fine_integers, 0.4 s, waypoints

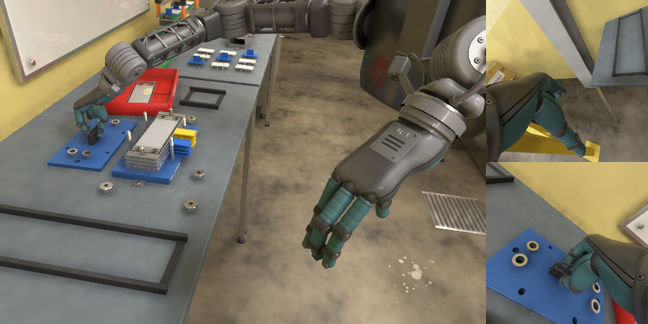R 651 -480 31, -1 0 -100, 78 -63 0, 7, tips 15 36 123, 24 58 125, 6 58 125, -10 40 59. L 496 235 229, 0 0 -100, -100 0 0, 96, tips 15 12 123, 21 -106 124, 4 -106 125, -12 -107 122. Base. Camera 792 433 533, -46 -69 -56, -85 53 5
65121,-48024,3133,28313,13567,-112,699,1539,3574,12338,2394,5774,12518,586,5772,12489,-990,4047,5884,49626,23478,22908,22212,-22210,2,9600,1512,1200,12309,2107,-10567,12423,401,-10620,12530,-1250,-10690,12154,0,0,0

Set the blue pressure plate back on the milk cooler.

65143,-47959,4472,28345,13557,-130,0,2353,8250,9091,1795,2879,11021,459,3129,10884,-991,4147,5667,49620,23482,22906,22211,-22210,2,9600,1512,1200,12309,2107,-10567,12423,401,-10620,12530,-1250,-10690,12154,8,-3,-5
